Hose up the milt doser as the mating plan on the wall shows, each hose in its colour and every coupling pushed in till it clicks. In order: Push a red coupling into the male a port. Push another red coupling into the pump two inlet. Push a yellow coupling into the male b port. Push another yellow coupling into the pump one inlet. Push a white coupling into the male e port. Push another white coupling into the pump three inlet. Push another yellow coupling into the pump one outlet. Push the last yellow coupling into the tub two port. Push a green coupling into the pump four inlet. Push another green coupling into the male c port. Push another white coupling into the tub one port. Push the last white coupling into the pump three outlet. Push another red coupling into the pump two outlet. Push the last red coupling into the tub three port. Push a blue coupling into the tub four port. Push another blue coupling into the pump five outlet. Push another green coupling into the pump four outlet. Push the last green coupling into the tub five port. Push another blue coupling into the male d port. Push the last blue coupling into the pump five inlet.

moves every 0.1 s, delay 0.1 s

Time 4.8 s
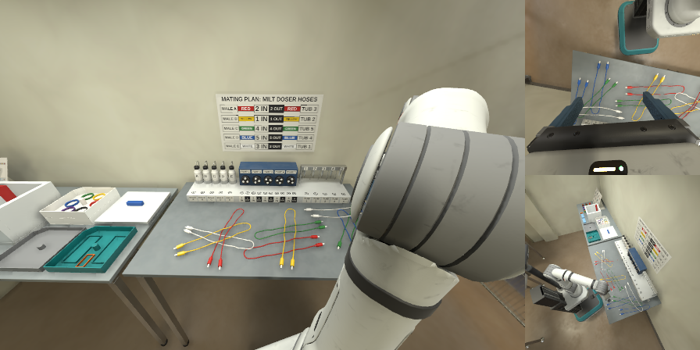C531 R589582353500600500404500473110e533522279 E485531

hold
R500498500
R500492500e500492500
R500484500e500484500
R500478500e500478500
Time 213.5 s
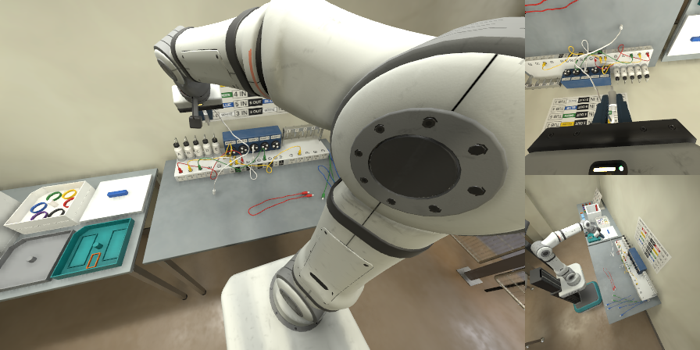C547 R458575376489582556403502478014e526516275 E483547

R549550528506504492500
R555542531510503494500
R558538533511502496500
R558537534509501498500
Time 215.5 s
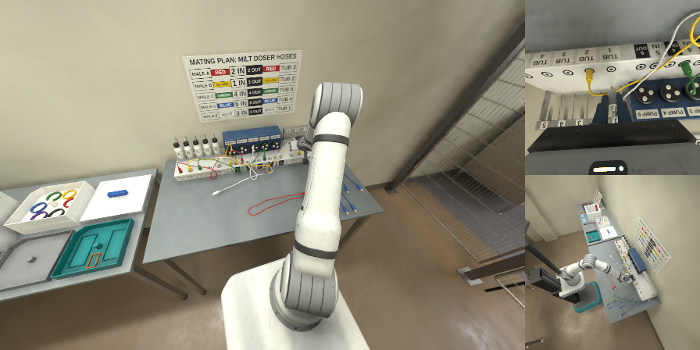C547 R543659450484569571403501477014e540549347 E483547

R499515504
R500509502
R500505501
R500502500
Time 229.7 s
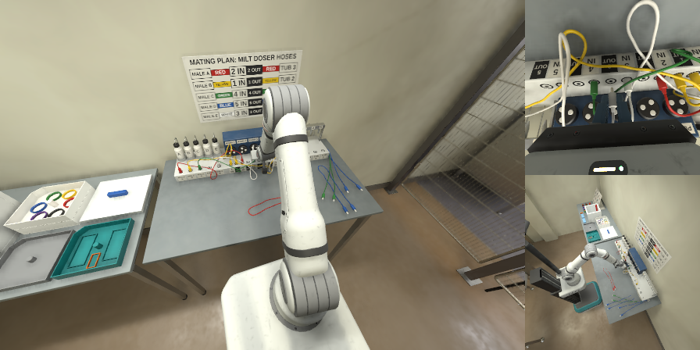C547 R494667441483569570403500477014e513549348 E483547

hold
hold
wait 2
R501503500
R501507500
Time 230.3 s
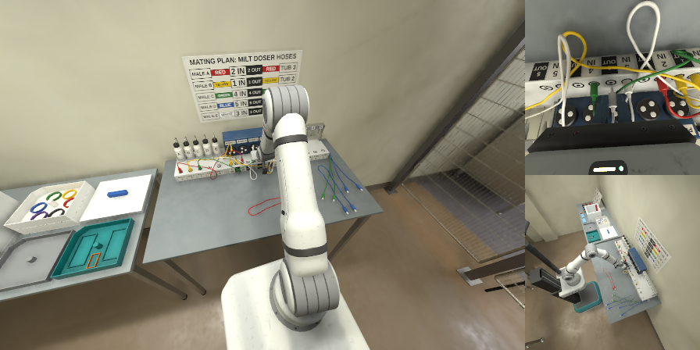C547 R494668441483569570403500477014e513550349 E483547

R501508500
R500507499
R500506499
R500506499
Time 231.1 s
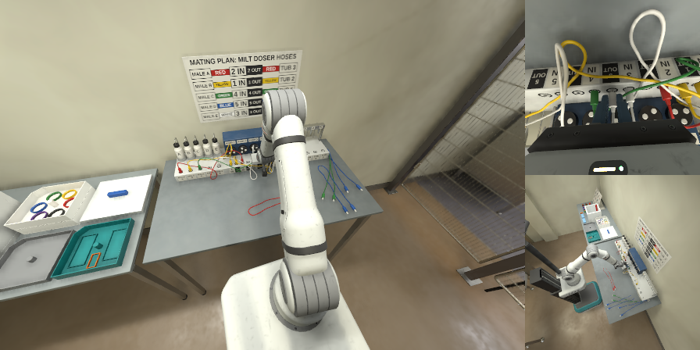C547 R494672442483569570403500477014e512553351 E483547

hold
hold
R500508499
R500511499498500499500
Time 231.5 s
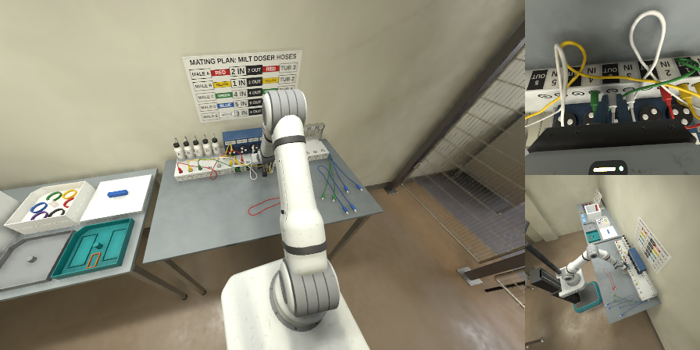C547 R494672442483569570403500477014e512553351 E483547

R500514498497500499500
R500516498
R501515498
R501514497
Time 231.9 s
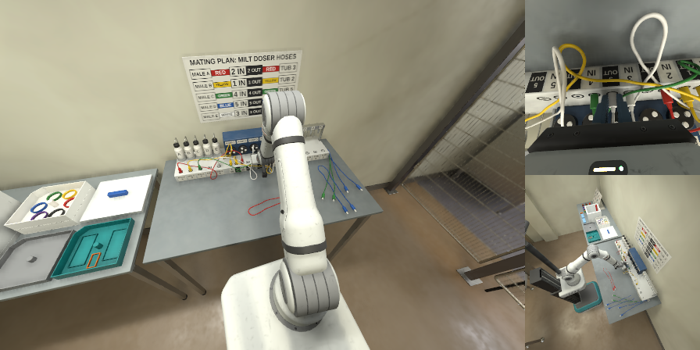C547 R494674442483569570403500477014e512554352 E483547

hold
hold
R501506498497500500500
R500499499498500500500
R500497499
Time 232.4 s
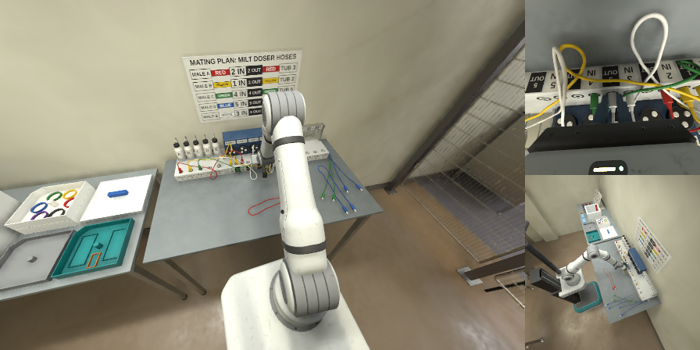C547 R494673442483569571403500477014e512554352 E483547

hold
hold
R500500499
R500503499501500500510
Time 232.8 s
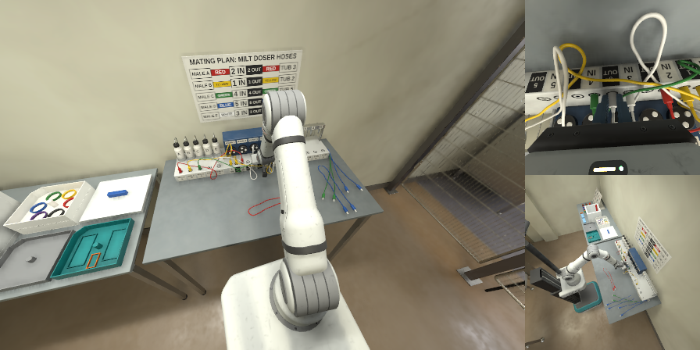C547 R494673441483570569403500477014e512554351 E483547

R500504499500500500508
hold
hold
R500499499
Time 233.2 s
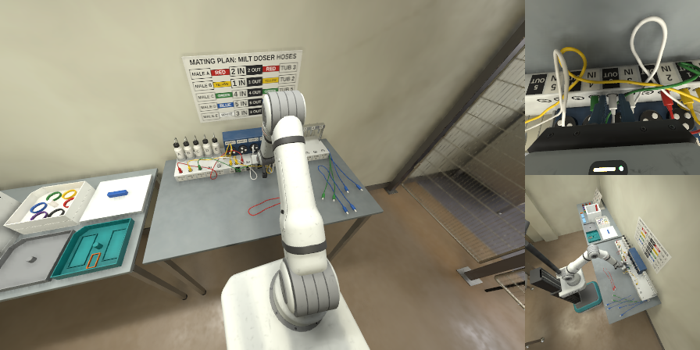C547 R494674441483570570403500477022e512554352 E483547

R502491491
R505480481501500500507
R508464471
R511454465501500499500
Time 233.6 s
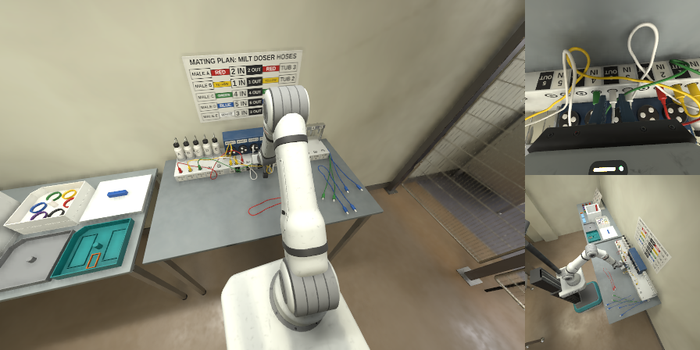C547 R496669436483569570403500477022e513550349 E483547

R518455461498495494500
R525463460495489487500
R529475465492484480500
R526486471490482476500
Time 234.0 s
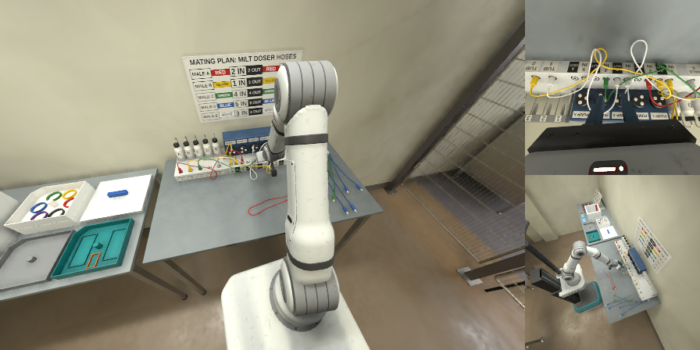C547 R504652421485574566406511467029e518534331 E483547

R521495479490484478500
R514499488493490486500
R507501495497495494500
R503500499499499498500
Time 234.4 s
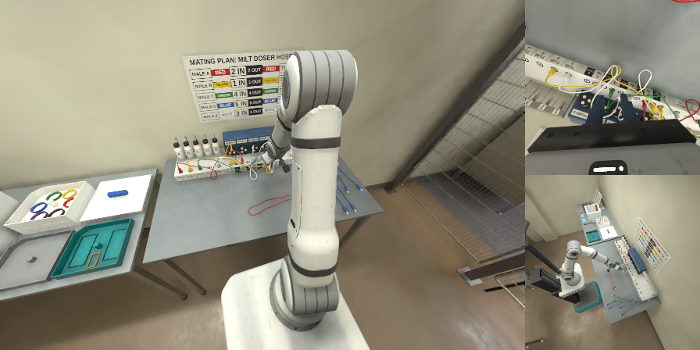C547 R511650413493583556419528449029e521528323 E483547

hold
hold
hold
R506502496498498497500
R511504492496496493500
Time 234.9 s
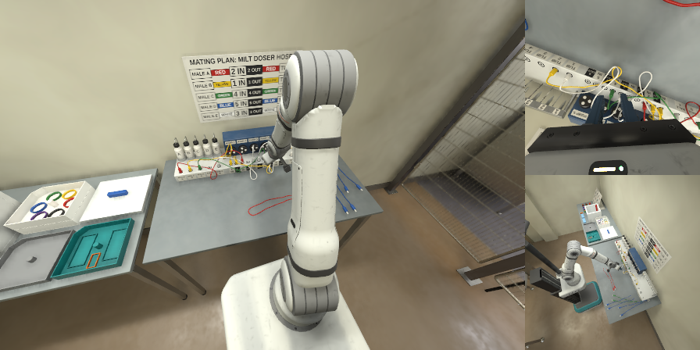C547 R511650413494583555420528448029e521528322 E483547

R514506490494493489500
R515506489492490487500
R516507489490488486500
R516507488489488485500
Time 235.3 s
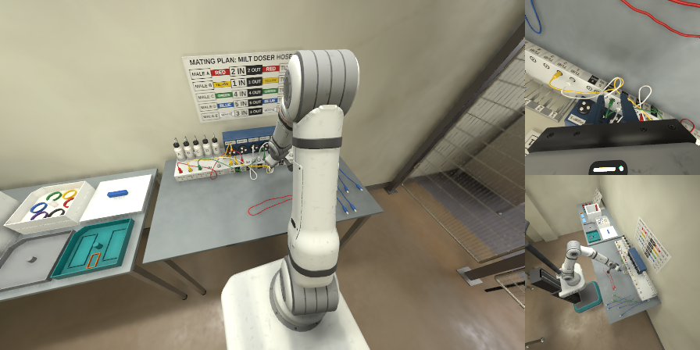C547 R517652409500588548430534438029e522528322 E483547

R516508488489488485500
R516508488489488485500
R516508489490488484500
R516508489490488483500
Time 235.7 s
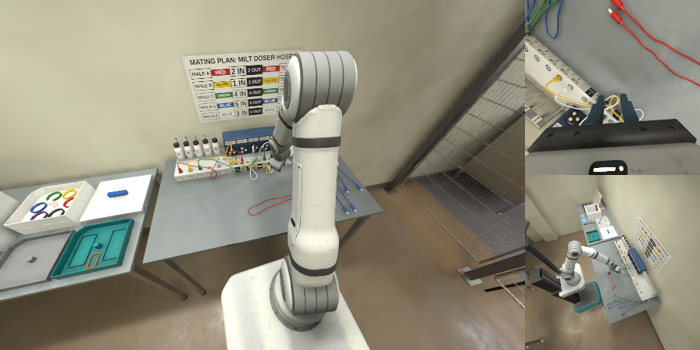C547 R523655404512593535450536421029e521529324 E483547

R515508489491489483500
R514508489491489483500
R514508490491489483500
R513508491491488483500
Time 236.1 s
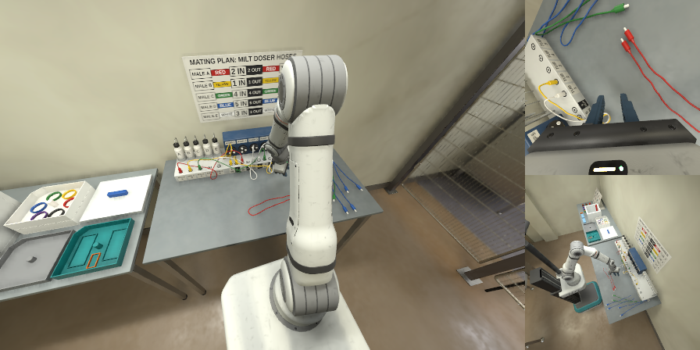C547 R529658400527592527470535411029e519531327 E483547

R513508491492488483500
R513508490492488483500
R512508491492489482500
R512509491492489482500
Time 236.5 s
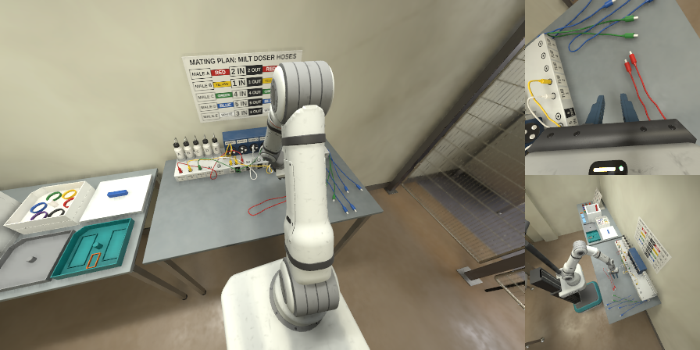C547 R535662396547586522497527404029e516534331 E483547

R512510491492488483500
R514512490491489484500
R517518487491492487500
R518524486491496490500
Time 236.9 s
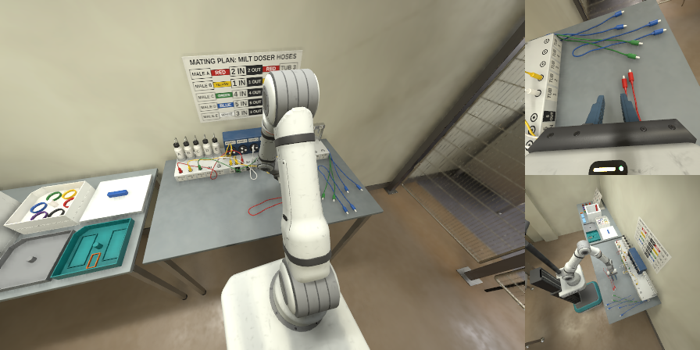C547 R541666392563575522518513403029e512539338 E483547

R515524488493499494500
R509520493495500498500
R503511497
R501504499
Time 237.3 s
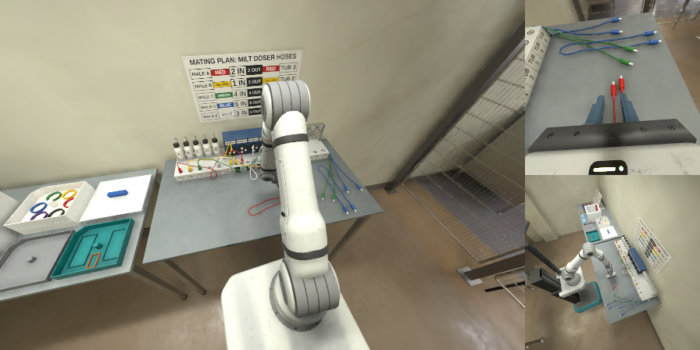C547 R546675387569571517523501403029e512547345 E483547

hold
hold
R508500502500501502484
R516501503499501506500
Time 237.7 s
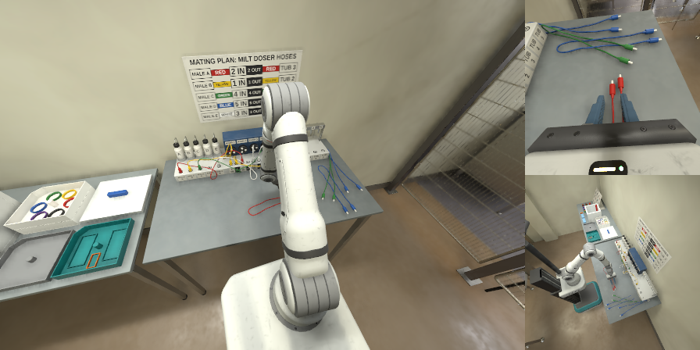C547 R547676387569571516522500403029e512547346 E483547

R524504505498501510500
R527506505497502513500
R525509505496502517500
R522511505496502518500
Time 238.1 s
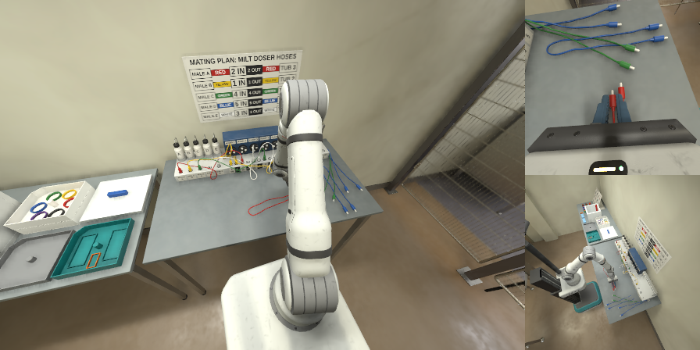C547 R556678389557581512520500402013e522546346 E483547

R517515504498502514500
R511518503499501509500
R505516502
R502512500500500501487
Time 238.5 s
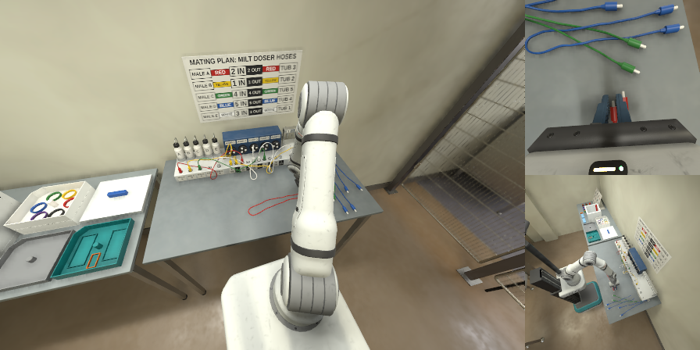C547 R562685391542590508518500402013e533547347 E483547

hold
hold
R500500500
hold
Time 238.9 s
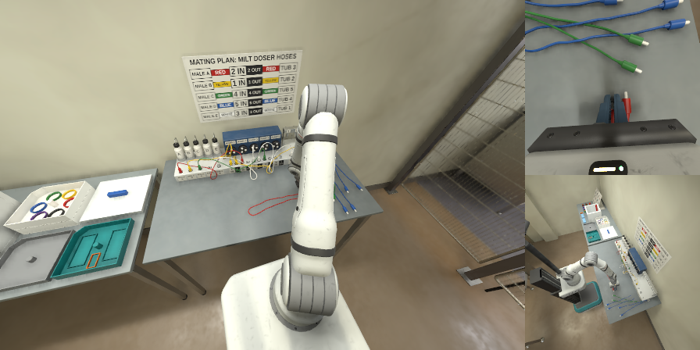C547 R563687391542590508518500402005e534549348 E483547

hold
R501500500
R504499502
R507498505
R510498510
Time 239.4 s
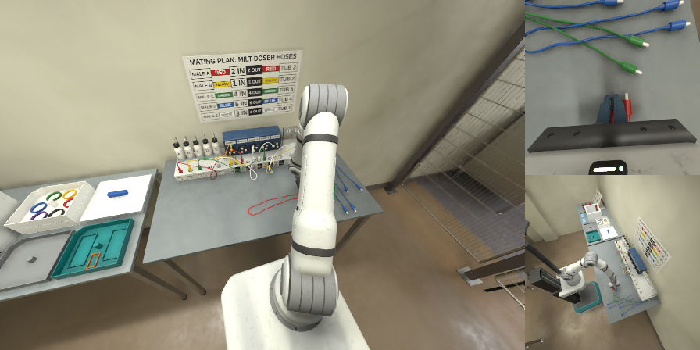C547 R563687391542590508518500402005e534549349 E483547

R511499513
R510500512
R507500509500500500510
R504500505
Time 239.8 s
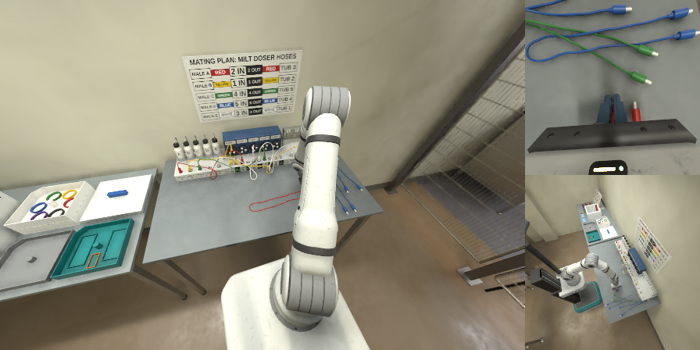C547 R567687396542591508517500402005e536551350 E483547

hold
hold
R500499500500500499500
R500492500501500495500
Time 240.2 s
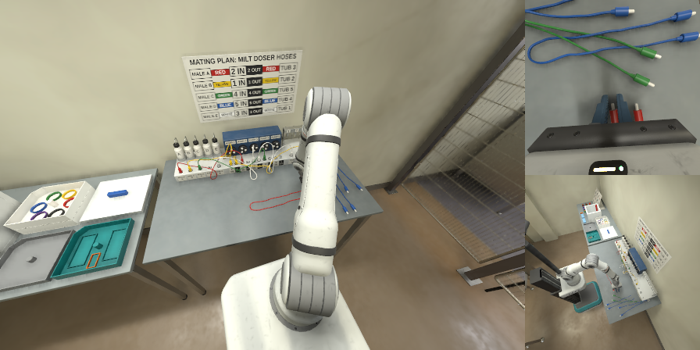C547 R568687397542590508518500402015e537551350 E483547

R498485500502500490514
R490479498503500485500
R480477497503500482500
R470482495503500483500
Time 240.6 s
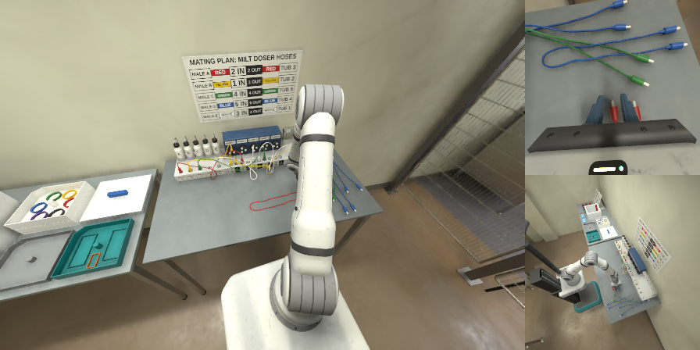C547 R566681397556582510518500402029e532549349 E483547

R465489494502501487500
R470495494501501491500
R479498496501500495500
R489500498
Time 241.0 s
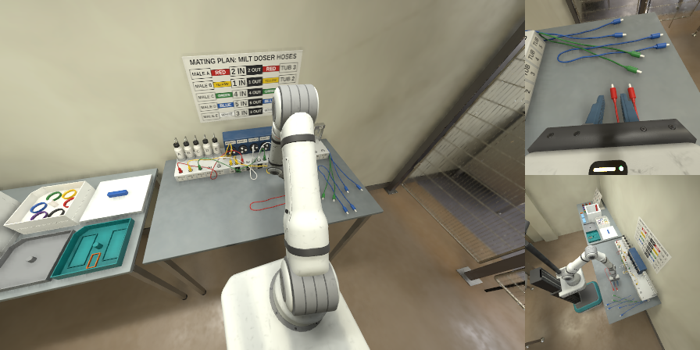C547 R554676394569571512517500402029e518549349 E483547

hold
hold
hold
R507502501500499500500
R513505501500498500500
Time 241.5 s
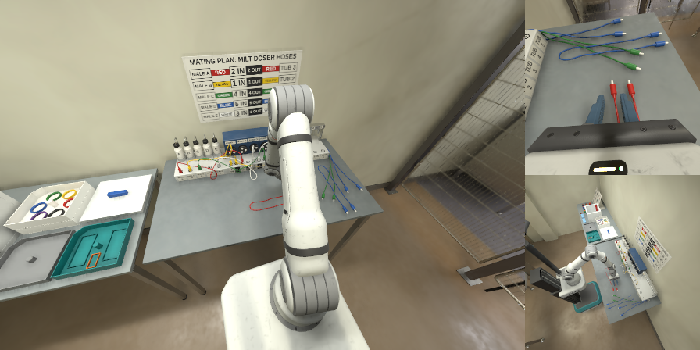C547 R552676394569571513518500402029e516550349 E483547

R517512501500496500500
R517516501500495500500
R512519501500496500500
R507519501
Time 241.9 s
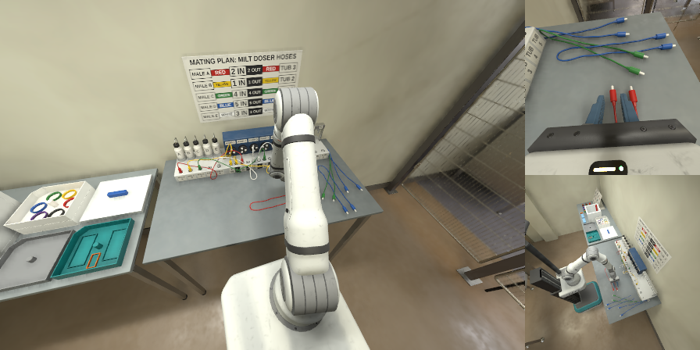C547 R558681395569571516522500403029e520552352 E483547

R503515500
R501510500
R500505500
hold
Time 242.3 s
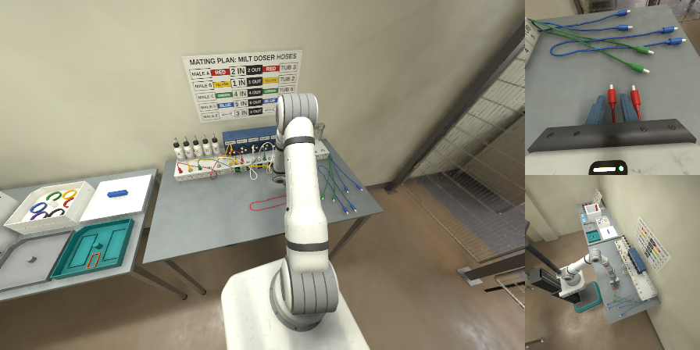C547 R560687395568571517524500403029e521557355 E483547

R500503500500500500472
hold
hold
hold
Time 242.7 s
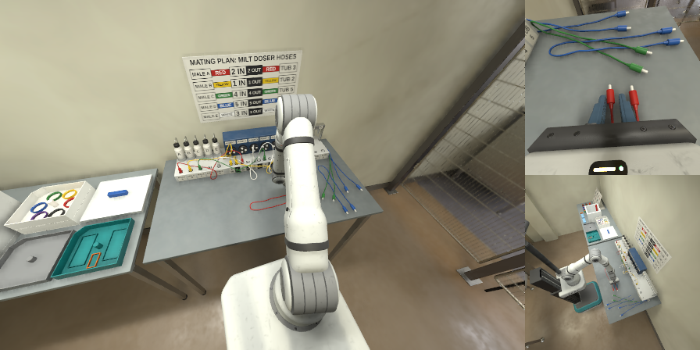C547 R560687395569570517524500403018e520557356 E483547

hold
hold
hold
hold
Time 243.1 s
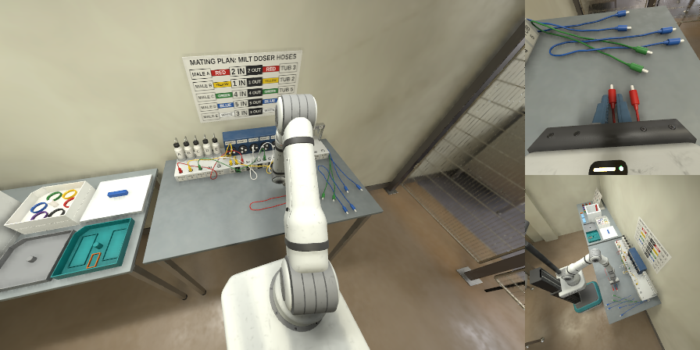C547 R560687395569570517524500403013e520557356 E483547

R500500501500500500500
hold
hold
hold
R500500500500500500510
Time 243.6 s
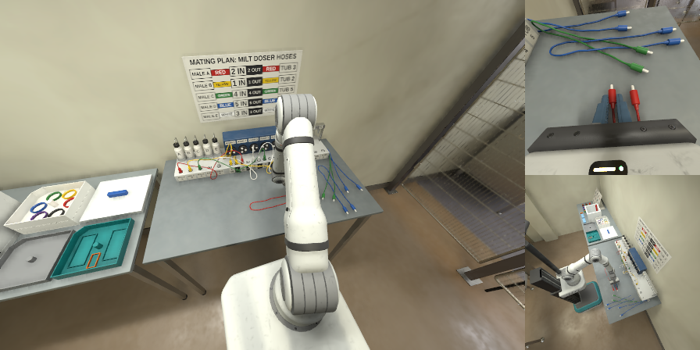C547 R560687395569570517524500403013e520557355 E483547

R500500500500500500509
hold
hold
hold
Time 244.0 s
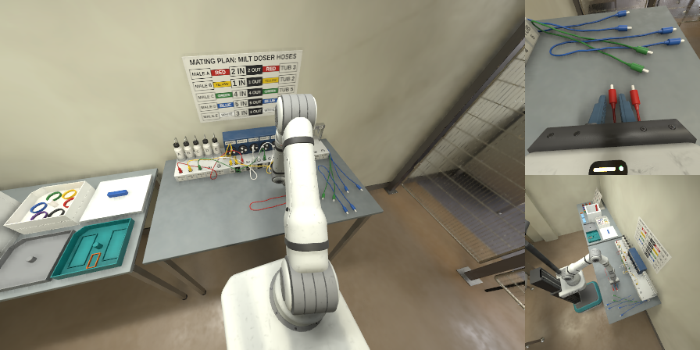C547 R560687395569570517524500403022e520557355 E483547

R502501501
R504501502500500501500
R504502502
R504503501500499500478
R502503501
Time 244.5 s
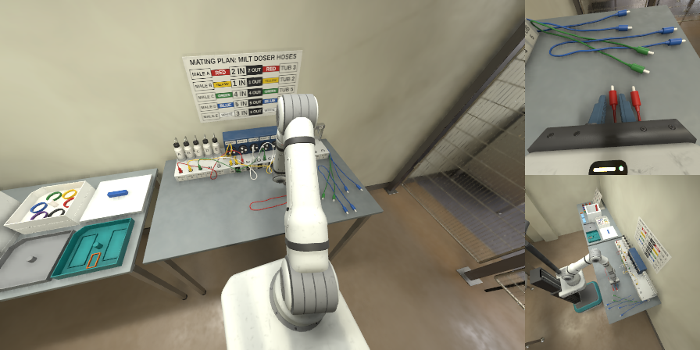C547 R560687395569571517524500403022e521557355 E483547

hold
hold
hold
hold
R502503503501500501500
